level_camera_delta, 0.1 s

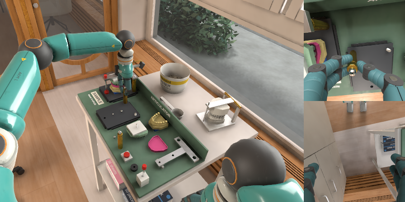R 146 472 161, 0 100 0, -41 0 91, 126, tips 0 -75 146, 12 74 147, -12 74 147. L -71 598 759, 0 100 0, 39 0 -92, 5, tips 0 11 144, 12 -11 146, -12 -10 145. Camera 1553, 5 65 76, 100 -7 0

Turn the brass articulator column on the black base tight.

R500500500 L499499500500538500495t500476486i500520491m500518492
